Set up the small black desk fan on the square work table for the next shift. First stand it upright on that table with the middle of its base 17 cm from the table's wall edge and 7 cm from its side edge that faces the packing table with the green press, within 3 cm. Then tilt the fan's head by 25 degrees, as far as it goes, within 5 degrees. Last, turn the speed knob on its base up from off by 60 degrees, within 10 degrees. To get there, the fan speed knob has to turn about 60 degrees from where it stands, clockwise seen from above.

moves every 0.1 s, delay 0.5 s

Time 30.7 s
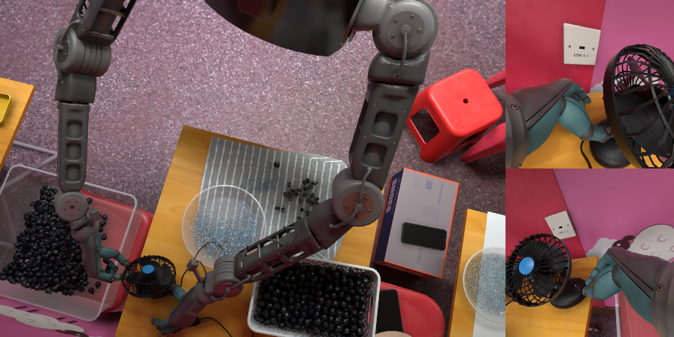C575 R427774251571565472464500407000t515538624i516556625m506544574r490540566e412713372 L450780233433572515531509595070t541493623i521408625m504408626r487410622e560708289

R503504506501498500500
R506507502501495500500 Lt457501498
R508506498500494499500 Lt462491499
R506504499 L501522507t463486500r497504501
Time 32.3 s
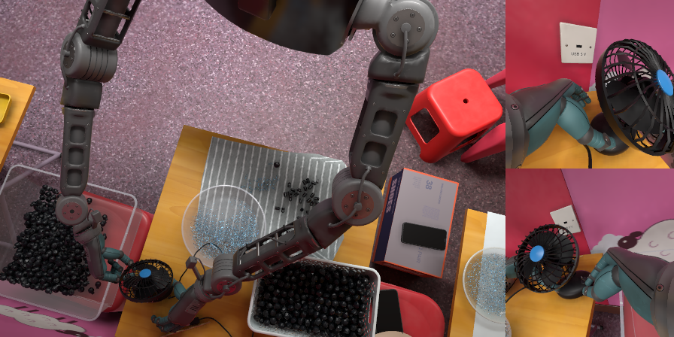C575 R429776251573564477470500405000t515538624i516556625m506544574r490540566e416713368 L450781234435574515532509594082t533504623i521408625m504408626r488405621e559707289

Lt471490498r498511501
Lt471493498
Lt470496498
R503502505 Lt470498498
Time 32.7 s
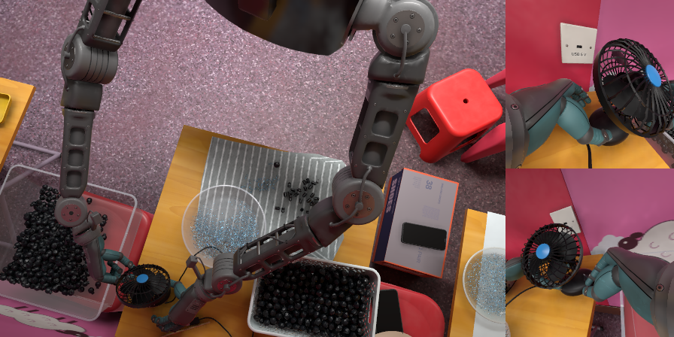C575 R429776250573564477470500405000t515538624i516556625m506544574r490540566e416713367 L450781234434574513532511594067t526490623i521408625m504408626r487407621e560709290

R507503507500500501500 Lt469499499
R508504509 Lt469500498r499506500
R508503511 Lt469502498
R508503511 Lt467504497r499503500
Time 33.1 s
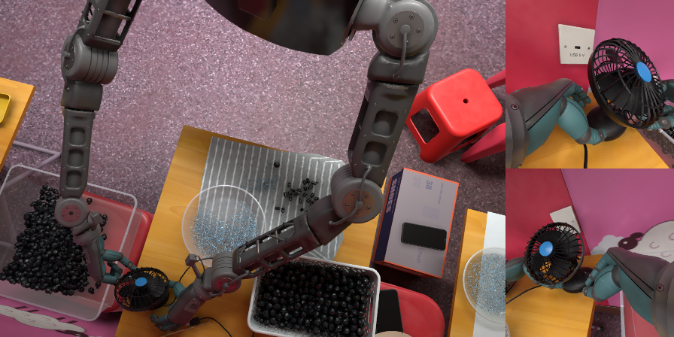C575 R429776250573564477470500405000t515538624i516556625m506544574r490540566e416713367 L449781234434574513532512594066t524488623i521408625m504408626r487409622e560710291

R508503511 Lt467505497r499502500
Lt467507496r499501500
R502502507 Lt466508496r499500500
Lt466510495r499499500
